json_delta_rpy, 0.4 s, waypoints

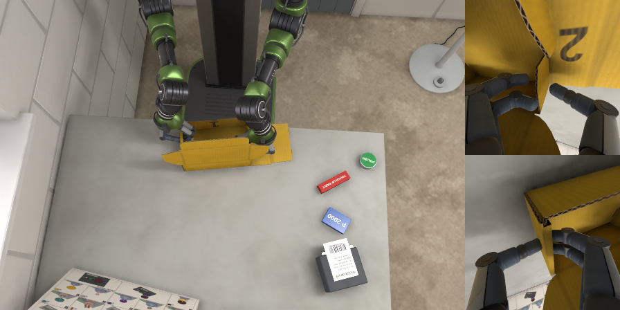R 490 -111 40, 31 33 -89, -11 94 32, 4, tips 0 -8 126, 12 11 129, -12 14 131. L 512 121 38, 26 -27 -93, 8 96 -25, 21, tips 0 18 128, 12 -26 130, -12 -13 110. Base. Camera 969 107 1435, -30 -3 -95, -8 100 -1

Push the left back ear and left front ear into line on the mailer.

{"right": {"position": {"x": -1.4, "y": -0.9, "z": -6.2}, "rotation": {"roll": 0.3, "pitch": 0.7, "yaw": -0.3}, "grip": 0.00, "thumb": {"thumb_x": 0.0, "thumb_y": 12.9, "thumb_z": -8.4}, "index": {"index_x": 0.0, "index_y": -13.5, "index_z": -7.7}, "middle": {"middle_x": 0.0, "middle_y": -16.7, "middle_z": -9.5}}, "left": {"position": {"x": -2.7, "y": 34.9, "z": 40.0}, "rotation": {"roll": -3.6, "pitch": 4.5, "yaw": -0.6}, "grip": 0.24, "thumb": {"thumb_x": 0.0, "thumb_y": 5.9, "thumb_z": 0.4}, "index": {"index_x": 0.0, "index_y": -2.0, "index_z": -0.3}, "middle": {"middle_x": 0.0, "middle_y": -12.4, "middle_z": 18.2}}}
